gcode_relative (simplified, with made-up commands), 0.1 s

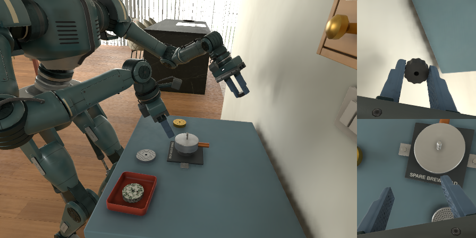R 455 -30 81, 28 34 -90, 68 -73 -7, 66. L 636 212 157, 64 -1 -76, -71 38 -60, 31. Base. Camera 717 -585 431, -33 82 -46, 91 40 6

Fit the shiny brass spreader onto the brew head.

T1 G91 G1 X-2.9 Y24.7 Z0.7 A2.2 B-2.4 C2.8 S66.5
T2 G91 G1 X0.0 Y0.0 Z0.0 A0.0 B0.0 C0.0 S25.6
